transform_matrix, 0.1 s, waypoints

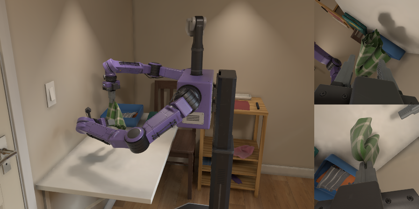R 554 -50 1016, 0 0 -100, 57 82 0, 3. L 520 103 929, -23 -93 -30, 91 -9 -41, 51. Base. Camera -71 1509 1526, 21 -93 -31, -98 -22 0
right matrix: -0.820 0.572 0.004 0.554 0.572 0.820 0.000 -0.050 -0.003 0.002 -1.000 1.016; gripper: 0.003
left matrix: -0.357 0.906 -0.226 0.520 0.363 -0.089 -0.928 0.103 -0.861 -0.413 -0.297 0.929; gripper: 0.051
base: 0.000 0.000 0.000

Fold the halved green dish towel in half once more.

right matrix: -0.819 0.574 0.005 0.554 0.574 0.819 0.000 -0.051 -0.004 0.003 -1.000 1.016; gripper: 0.000
left matrix: -0.354 0.907 -0.229 0.520 0.365 -0.091 -0.927 0.103 -0.861 -0.411 -0.299 0.929
base: 0.000 0.000 -0.001
